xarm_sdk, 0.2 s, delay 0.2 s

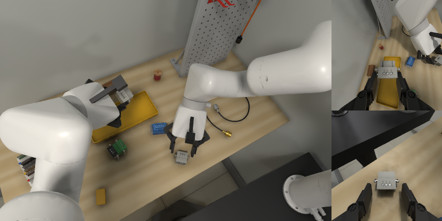R 358 -16 34, -58 40 -72, 57 82 0, 61. L 509 150 228, 36 -66 -66, -93 -23 -28, 41. Camera 208 206 764, 37 -28 -89, -42 -90 11
right.set_servo_cartesian([358.4, -16.5, 33.7, -179.7, -44.3, 145.0])
right.set_gripper_position(587)
left.set_servo_cartesian([508.7, 150.2, 228.3, -157.2, -44.6, -92.6])
left.set_gripper_position(390)

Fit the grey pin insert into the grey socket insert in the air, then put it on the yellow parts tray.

right.set_servo_cartesian([359.3, -16.4, 29.8, -179.9, -44.1, 145.0])
right.set_gripper_position(247)
left.set_servo_cartesian([508.7, 150.2, 228.4, -157.2, -44.6, -92.6])
left.set_gripper_position(248)
